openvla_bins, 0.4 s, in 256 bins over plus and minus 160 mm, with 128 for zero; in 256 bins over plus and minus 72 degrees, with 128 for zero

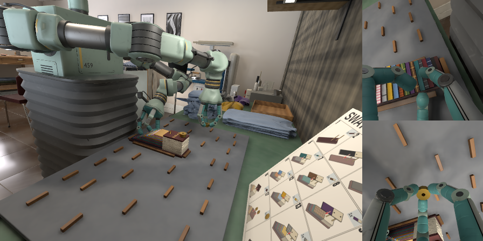R 110 10 720, -8 94 33, 16 34 -93, 20, tips 0 -16 147, 16 10 146, -16 9 146. L -156 44 672, -38 82 -43, -92 -27 28, 10, tips 0 0 146, 16 -10 109, -16 -9 108. Base. Camera 330, 8 -94 -34

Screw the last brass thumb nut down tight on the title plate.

108 118 104 131 94 116 9 128 128 128 128 128 128 128 128 128 128 128 128 128 128 128 28 128 128 128 128 128 128 128 128 128 128 128 128
